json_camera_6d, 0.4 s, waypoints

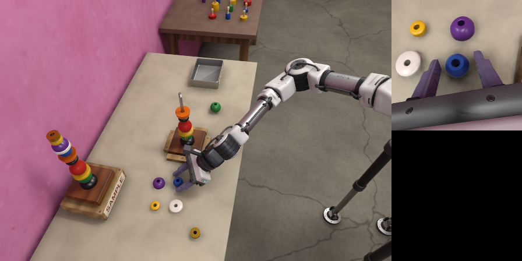R -61 176 958, -70 56 44, -21 -75 62, 52. Base. Camera 1612, -7 -62 -78
{"arm": {"position": [-0.061, 0.176, 0.958], "rotation": [-0.682, -0.343, -0.646, -0.209, -0.755, 0.622], "gripper": 0.052}, "base": [0.000, 0.000, 0.000]}

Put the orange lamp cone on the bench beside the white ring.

{"arm": {"position": [-0.044, 0.150, 0.934], "rotation": [-0.682, -0.346, -0.645, -0.205, -0.756, 0.622], "gripper": 0.052}, "base": [0.000, 0.000, 0.000]}
